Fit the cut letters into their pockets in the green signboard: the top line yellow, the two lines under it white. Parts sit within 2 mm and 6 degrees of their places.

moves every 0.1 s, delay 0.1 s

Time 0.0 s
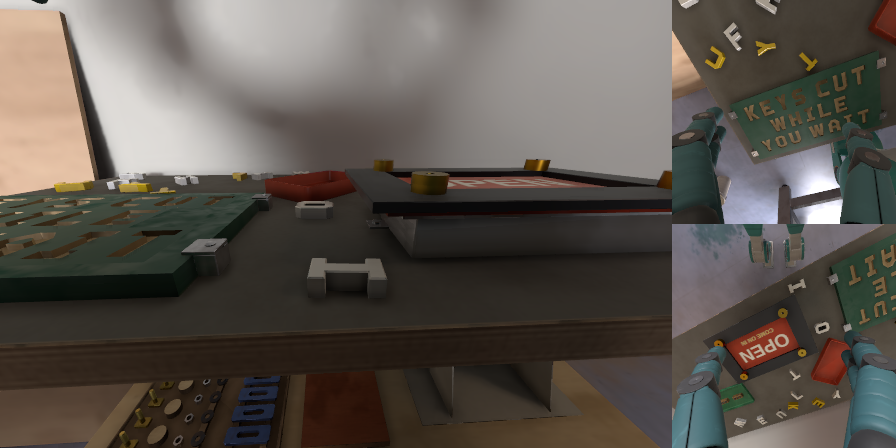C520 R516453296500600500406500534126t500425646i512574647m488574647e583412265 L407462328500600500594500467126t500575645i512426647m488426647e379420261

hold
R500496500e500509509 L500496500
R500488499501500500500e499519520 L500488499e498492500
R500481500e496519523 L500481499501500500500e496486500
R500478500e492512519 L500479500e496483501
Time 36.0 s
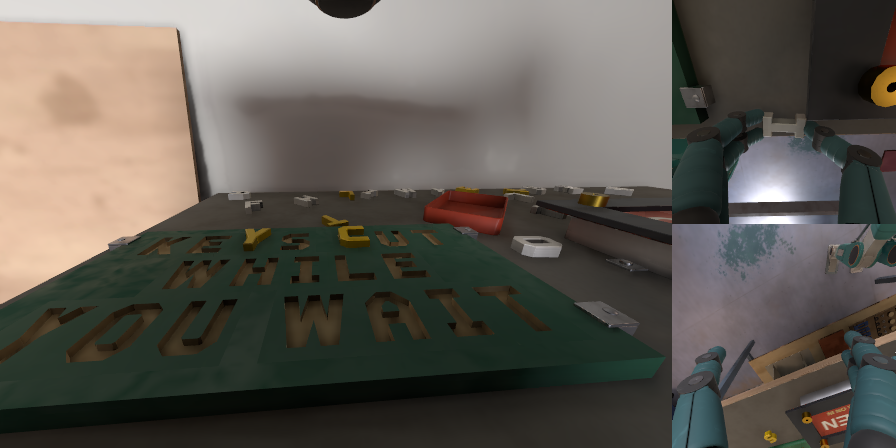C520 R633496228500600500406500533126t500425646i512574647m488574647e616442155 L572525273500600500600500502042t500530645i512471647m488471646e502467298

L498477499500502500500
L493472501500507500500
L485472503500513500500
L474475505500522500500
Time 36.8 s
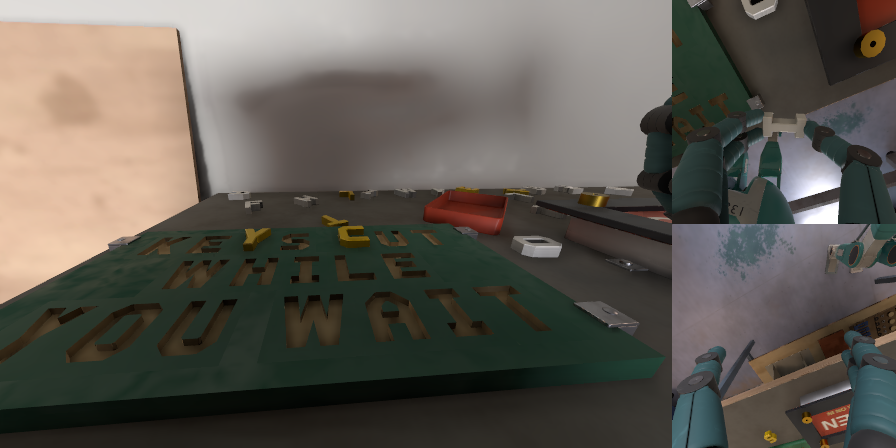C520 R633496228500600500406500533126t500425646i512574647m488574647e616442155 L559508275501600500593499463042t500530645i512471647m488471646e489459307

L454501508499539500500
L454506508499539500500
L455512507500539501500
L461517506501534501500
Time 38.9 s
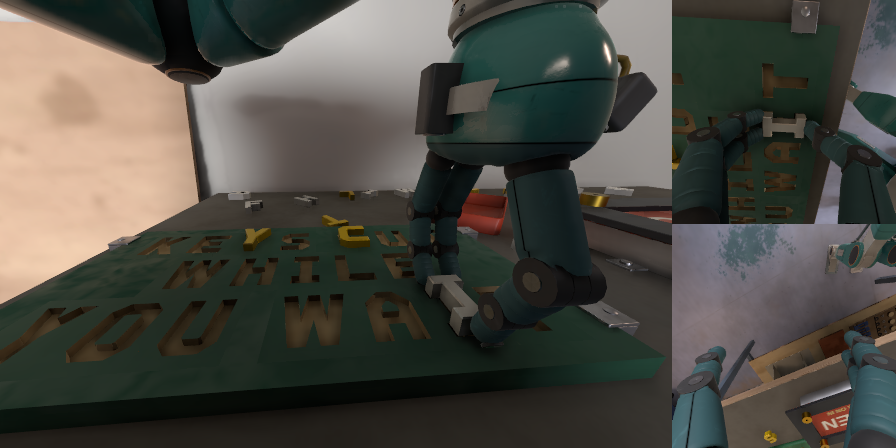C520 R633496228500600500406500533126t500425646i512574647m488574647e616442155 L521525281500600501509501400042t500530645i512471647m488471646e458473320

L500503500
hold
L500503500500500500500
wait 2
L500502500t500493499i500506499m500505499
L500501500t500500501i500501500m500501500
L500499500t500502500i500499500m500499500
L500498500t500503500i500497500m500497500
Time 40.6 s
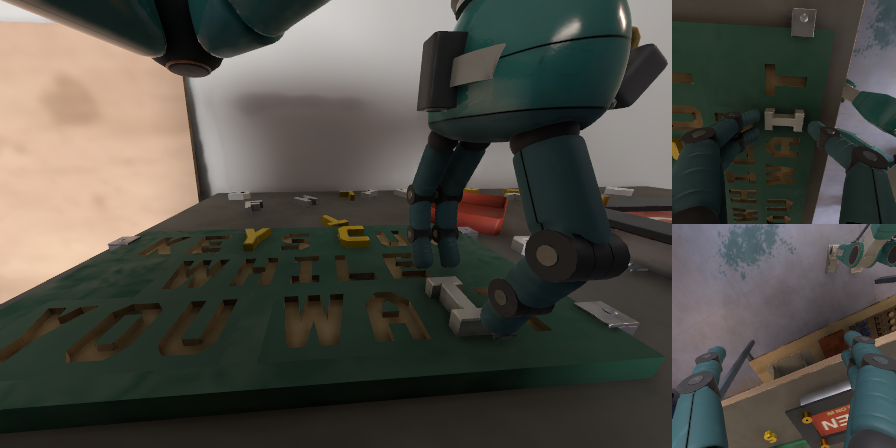C520 R633496228500600500406500533126t500425646i512574647m488574647e616442155 L521522281501600501509501400052t500535645i512466647m488466646e459472320

L500499500t500492500i500509500m500508500
Lt500488500i500512500m500512500
L499498500t500488500i500512500m500512500
Lt500498500i500502500m500501500
L498499500t500490497i500509498m500508498
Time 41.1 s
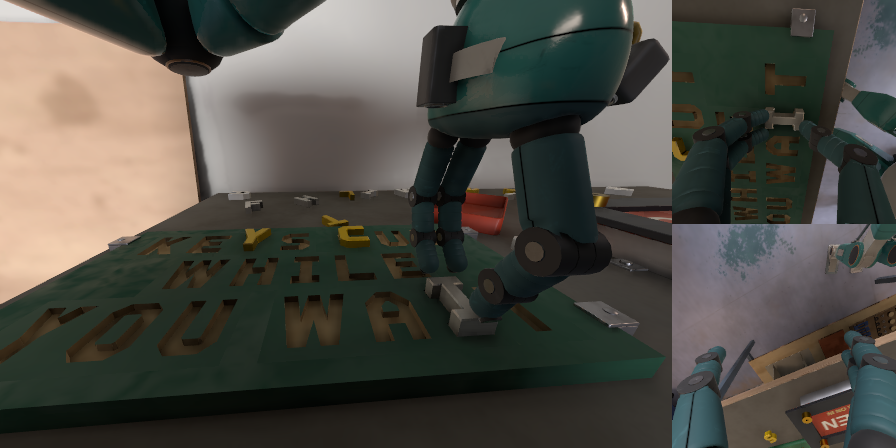C520 R633496228500600500406500533126t500425646i512574647m488574647e616442155 L521521281501600501509501400030t500524645i512477647m488477646e458471320

L498500500500500501500t500498500i500502500m500501500
L498500500t500489497i500509498m500509498
Lt500501502i500500501m500501501
L499501500t500496499i500505499m500504499
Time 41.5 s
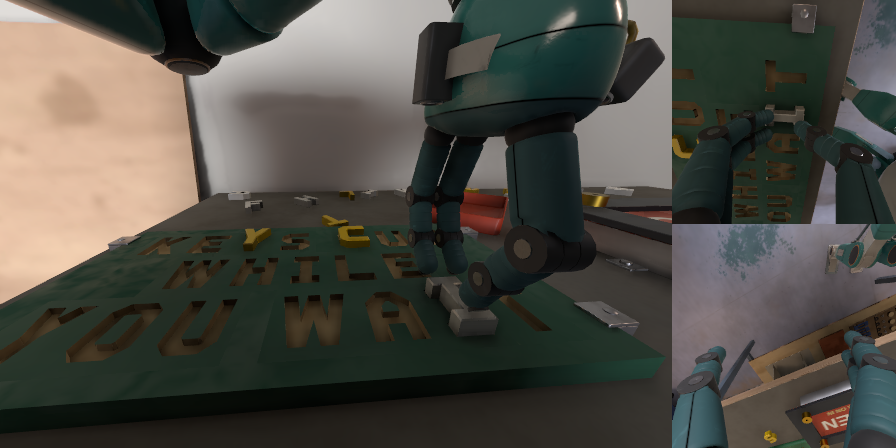C520 R633496228500600500406500533126t500425646i512574647m488574647e616442155 L520521281500600501509501400019t500518644i512482646m488481645e458471320

L499501500t500489496i500509497m500509498
L499501500t500502501i500498501m500499501
L499502500
L499504500i500493502
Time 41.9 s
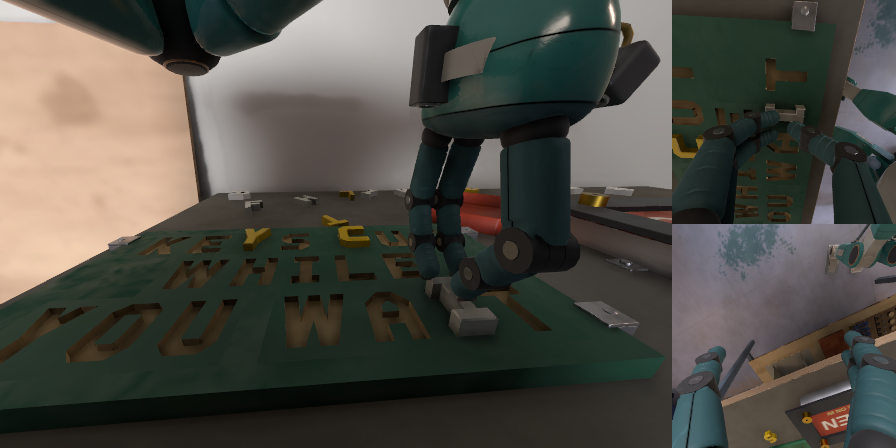C520 R633496228500600500406500533126t500425646i512574647m488574647e616442155 L520522281500600501509501400012t500514643i512485645m488485645e458471320

L500505500
L500507500i500499500
L500509500
L500509500
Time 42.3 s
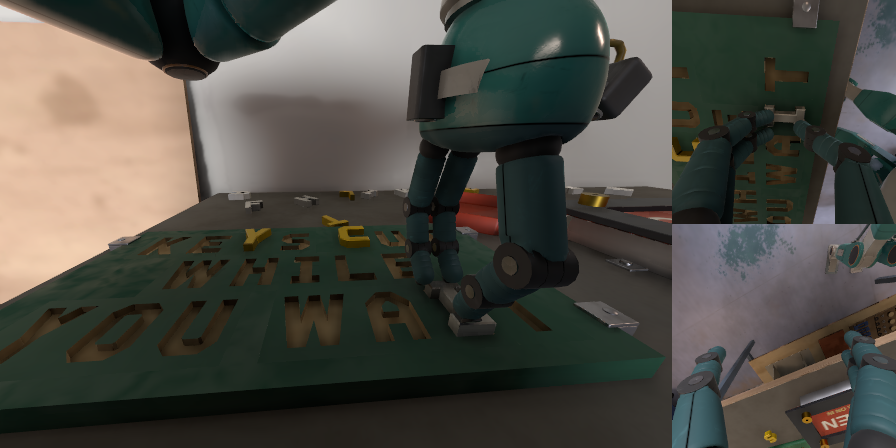C520 R633496228500600500406500533126t500425646i512574647m488574647e616442155 L520523281500600501509501400021t500519645i512481646m488481647e457472320

Lt500502501
L500506500
L500503500i500500501
L500503500500500501500t500503502
hold
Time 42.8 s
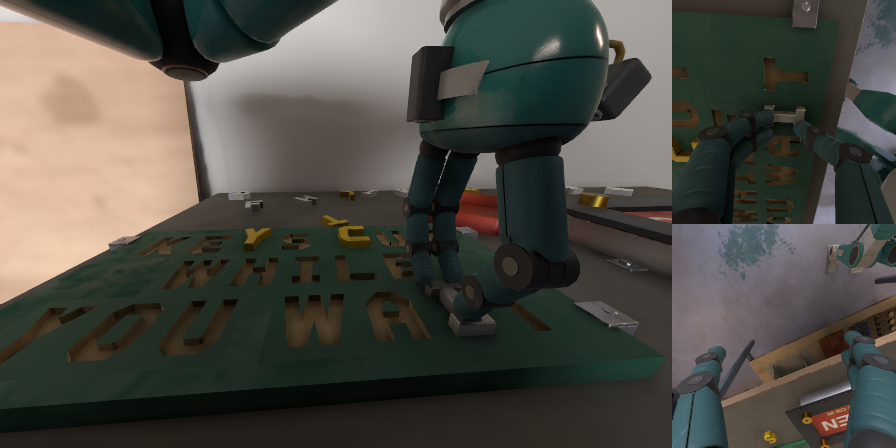C520 R633496228500600500406500533126t500425646i512574647m488574647e616442155 L520524281500600501509501400021t500519645i512481646m488481647e458472320

hold
Li500499501
L500501500t500508501i500495501m500496500
L499493500t500518501i500485501m500487500
L498483502500498500500t500526500i500475500m500482500
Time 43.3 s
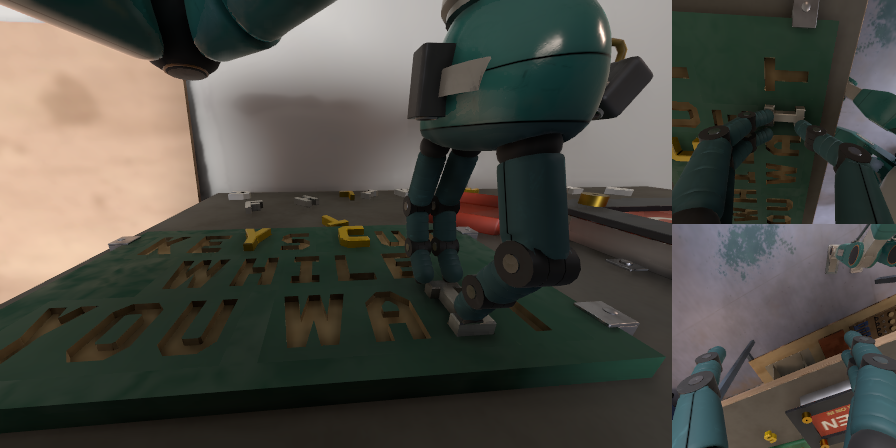C520 R633496228500600500406500533126t500425646i512574647m488574647e616442155 L520523281499600501508501400027t500523646i512479647m488479647e458472320

L494477508500493500500t500515499i500483499
L488478516500486500500t500505499i500492499
L478485528500475500500i500500499
L470492539500467500500t500498500
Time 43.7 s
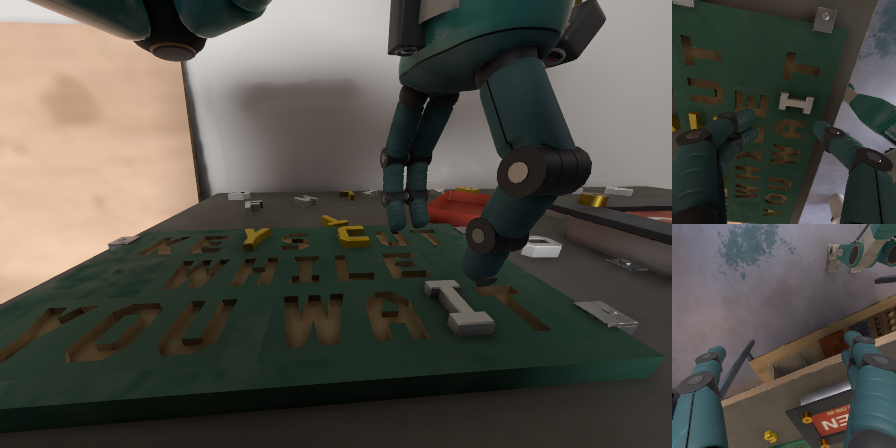C520 R633496228500600500406500533126t500425646i512574647m488574647e616442155 L516514286500600501524501403062t500541645i512461647m488463647e454467321

L465498545500462500500i500501500
L464499546500460500500
L463500547500459500500
L463500547500459500500e453493489
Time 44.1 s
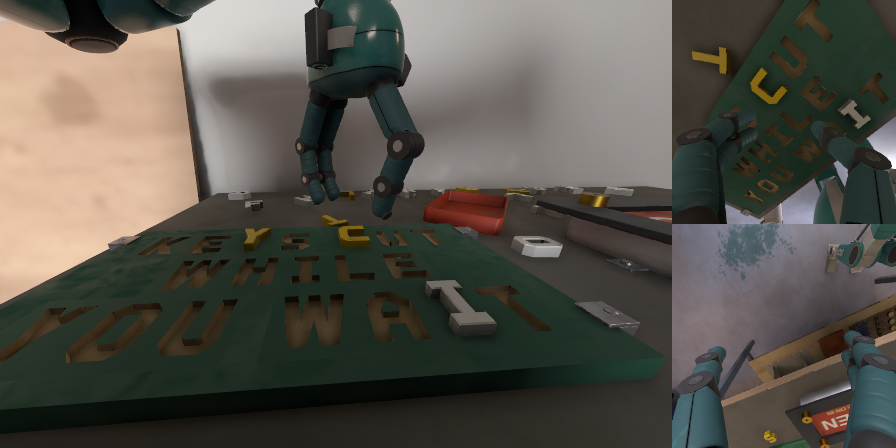C520 R633496228500600500406500533126t500425646i512574647m488574647e616442155 L501513305500600500573500432060t500540646i512462646m488463647e432465320

L463501547500459501500e460491488
L463501547500460501500
L464500548501460500500
L464499548501459500500
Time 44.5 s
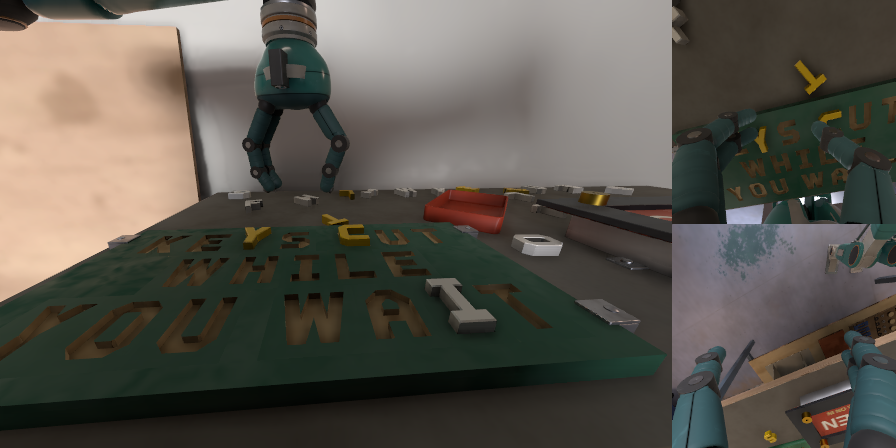C520 R633495228500600500406500533126t500425646i512574647m488574647e616442155 L484513325499600500599501486060t500540646i512462646m488463647e413462315

L463500547500459500500
L463500547500460500500
L463501547501460500500
L464500547501460500500
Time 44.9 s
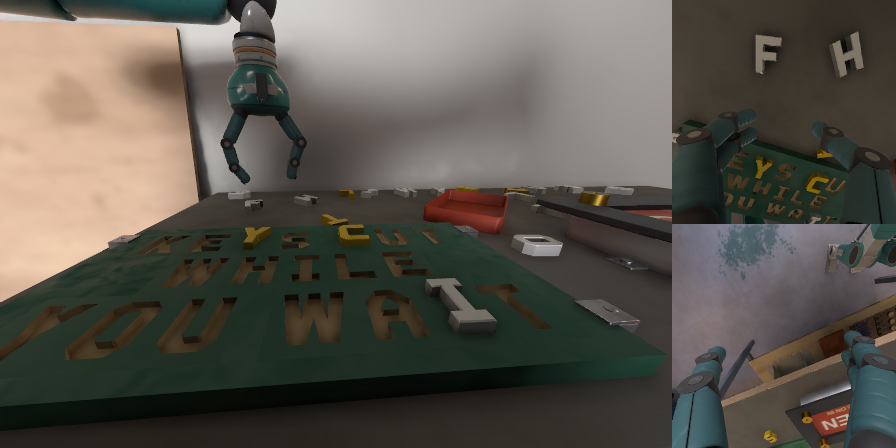C520 R633495228500600500406500533126t500425646i512574647m488574647e616442155 L468512345500600500589500546060t500540646i512462646m488463647e404461310

L463500547500460500500
L463501547500459501500e503497501
L464504547500459501500
L465506546501461500500
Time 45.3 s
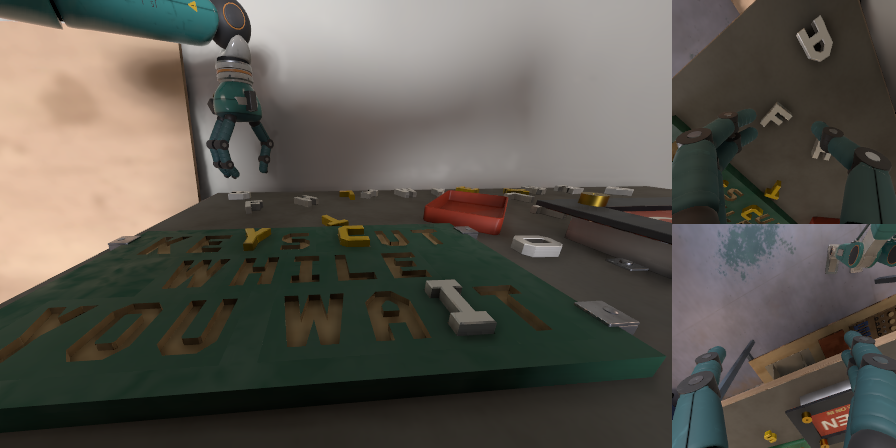C520 R633495228500600500406500533126t500425646i512574647m488574647e616442155 L452513365500600499545501589060t500540646i512462646m488463647e403461310

L468511540501465500500
L473512534501471501500
L483512522501481501500
L492510511501491501500
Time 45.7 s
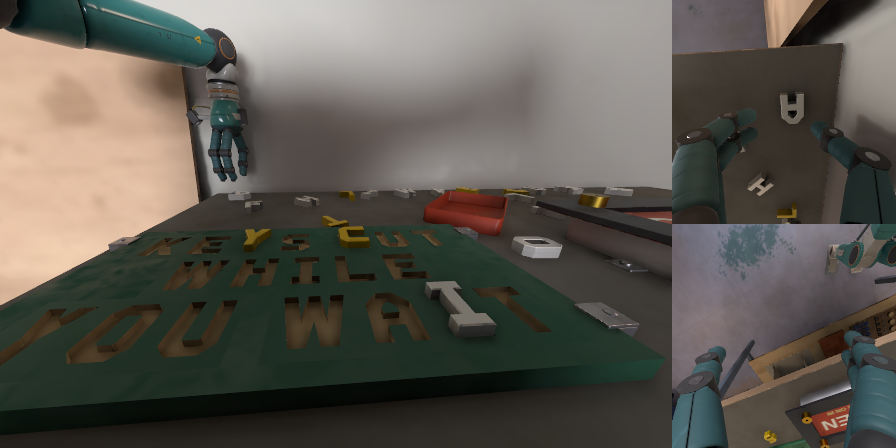C520 R633496228500600500406500533126t500425646i512574647m488574647e616442155 L439518381500600499498501600060t500540646i512462646m488463647e409464313

L497506504501497500500
hold
L500500500500500500500
hold
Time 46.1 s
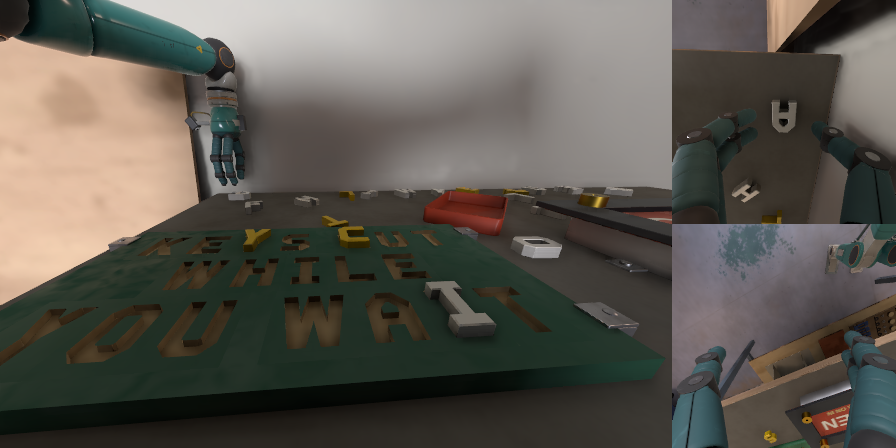C520 R633496228500600500406500533126t500425646i512574647m488574647e616442155 L438520383500600500493500600060t500540646i512462646m488463647e410465314

L501500500
hold
hold
hold
L500505500t500495500i500505500m500505500
